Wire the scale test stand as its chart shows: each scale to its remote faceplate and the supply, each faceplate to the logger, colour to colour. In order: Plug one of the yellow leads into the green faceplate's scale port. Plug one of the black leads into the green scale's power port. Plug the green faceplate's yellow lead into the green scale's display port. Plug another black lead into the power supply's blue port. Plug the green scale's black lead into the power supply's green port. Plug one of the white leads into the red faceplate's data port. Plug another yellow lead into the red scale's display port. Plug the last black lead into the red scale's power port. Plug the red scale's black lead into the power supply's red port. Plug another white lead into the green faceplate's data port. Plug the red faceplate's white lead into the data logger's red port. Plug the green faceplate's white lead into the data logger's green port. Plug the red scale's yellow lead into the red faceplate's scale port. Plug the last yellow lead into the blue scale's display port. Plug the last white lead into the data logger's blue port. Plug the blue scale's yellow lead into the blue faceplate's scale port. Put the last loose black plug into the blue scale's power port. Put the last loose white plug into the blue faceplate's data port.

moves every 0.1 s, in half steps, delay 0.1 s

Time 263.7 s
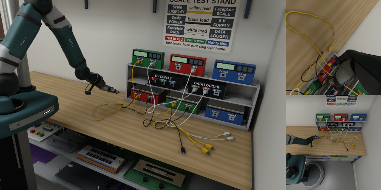C522 R467609532592540508476539589018t515524624i516570625m506544574e397496474

hold
R501500502501500502500
R503500517505504509500
R507504535510510517500
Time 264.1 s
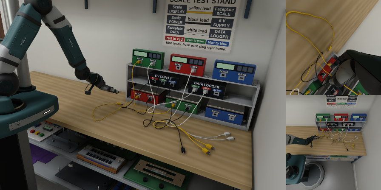C522 R467609533591541507476538589018t515524624i516570625m506544574e397496474

R514522559517520534500
R517542578524532549500
R520562586528540556500
R517576585528544556500
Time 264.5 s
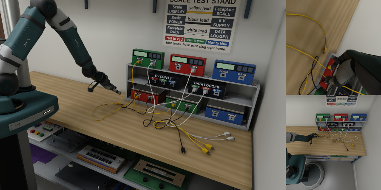C522 R470616546577564499485519597018t515524624i516570625m506544574e403504484

R515576582524546553500
R514568575521542548500
R509548559515532533500
R503528537509518520500
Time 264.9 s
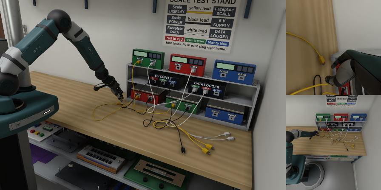C522 R473633562546588491514502599018t515524624i516570625m506544574e411518495

R499514519505508509500
R498506508504504502500
hold
R500500500500500500500
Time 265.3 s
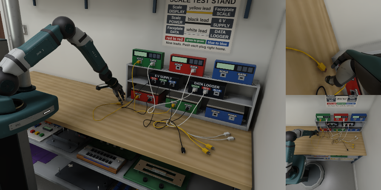C522 R473635566540591492521500598018t515524624i516570625m506544574e412520496

R500498500
hold
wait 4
R498500501
hold
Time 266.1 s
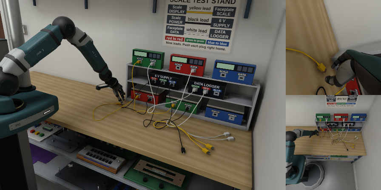C522 R473635566540591492520500598018t515524624i516570625m506544574e412520496

R498500501
hold
hold
R495502499501494495500t500501500
R492504498501488486500t500505499i500496499m500500499
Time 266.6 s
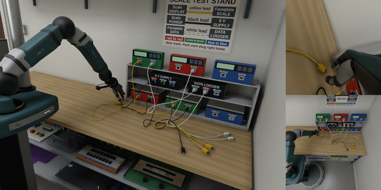C522 R472636566541591493519500598018t515524624i516570625m506544574e411520497

R488506500500480477500t500501500i499500500m501500500
R482508501500472468500t500505499i500495499m500500499
R477510500499468459500t501509498i501491498m500500497
R477514500500468456500t501512497i502488497
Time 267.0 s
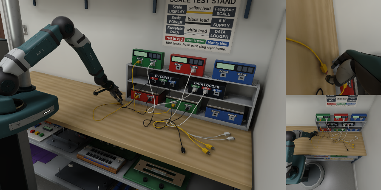C522 R470637567562579502499498600010t516529623i516565624m506544573e410520498

R478516499500474461500t500496501i500503501m500500501
R481518499501480469500t499492502
R485518497501488481500
R489518497499494491500
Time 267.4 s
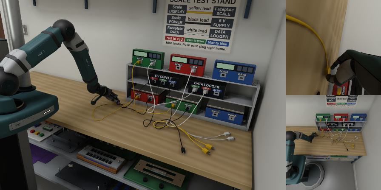C522 R466640567577562513484500599013t515527624i516567625m506544574e410524501

R494514497m500500501
R496508498t500506500i499496500
R497504499t500506500
Ri500495500
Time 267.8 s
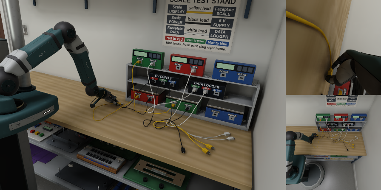C522 R465642567578561514483500598010t515529624i515565625m506543574e410526502

Rt501504500i501495500
Rt501504500i501495500
Rt500504500i500494500
Rt500499500i500497500
Rt501505499i501494498m500500499
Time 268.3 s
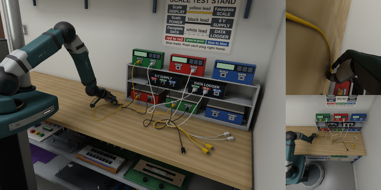C522 R465642567578561514483500598005t515533625i515561626m506543574e410526502

Rt501510497i502489496m500500497
Rt502515495i503486495
Ri502487495m500500497
Rt502515495i502486495m500500497
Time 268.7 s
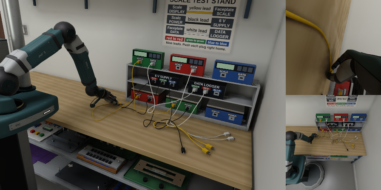C522 R465642567578561514483500598003t515534624i516560625m506544572e410526502

Rm500500497
Rt501513496i502487496m500500497
Rt502514495i503486495m500500497
R500500500m500500497
